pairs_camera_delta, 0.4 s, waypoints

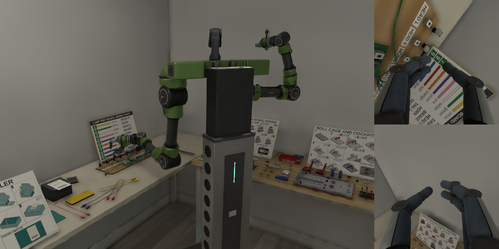R 517 -541 1918, 7 -13 99, 99 -7 -7, 15, tips 0 -16 145, 12 16 147, -12 15 147. L -510 170 1938, -71 52 47, -69 -63 -35, 22, tips 0 20 146, 12 -19 147, -12 -18 147. Base. Camera 804, -1 -97 -26

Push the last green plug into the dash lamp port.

R: position x=+0 y=+0 z=+0 rotation rx=+0.0 ry=+0.0 rz=+0.1 | L: position x=-69 y=+89 z=-84 rotation rx=-14.7 ry=+25.2 rz=+10.6 grip=-1 thumb thumb_x=+0 thumb_y=+0 thumb_z=+0 index index_x=+0 index_y=+0 index_z=+0 middle middle_x=+0 middle_y=+1 middle_z=+0 | base forward=+0 left=+0 turn_left=+0.0
